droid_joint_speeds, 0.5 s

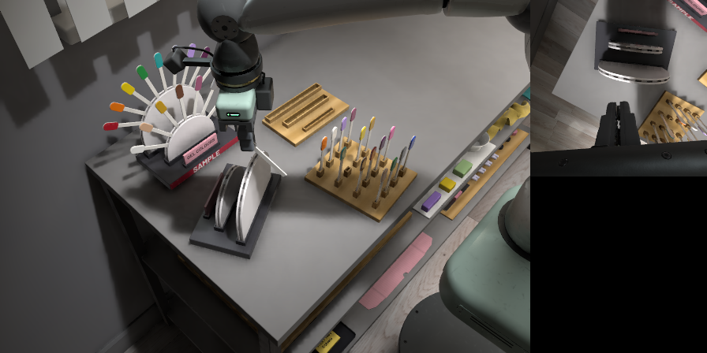R joints -51 23 -11 77 4 81 2, 436 365 248, -2 -2 -100, 61 -79 0, 3. Torso joints 416. Camera 21 716 793, 48 -44 -76, -71 -70 -4

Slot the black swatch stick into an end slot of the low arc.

[-0.13, 0.63, 0.31, -0.81, -0.40, 0.54, -1.13, 1.00, 0.000]
